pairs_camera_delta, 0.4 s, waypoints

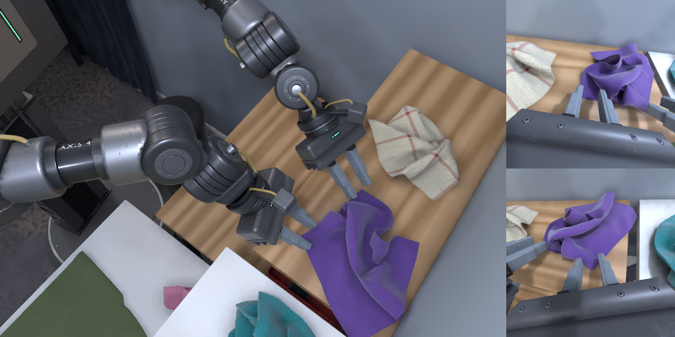R 87 107 689, 69 51 51, -30 85 -44, 29. L 183 30 732, 53 81 26, -75 59 -29, 28. Base. Camera 1842, -3 -47 -88

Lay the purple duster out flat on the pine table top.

R: position x=+14 y=+13 z=+18 | L: position x=+12 y=+20 z=+11 rotation rx=-0.4 ry=+0.2 rz=-0.6 | base forward=+0 left=+0 turn_left=+0.0
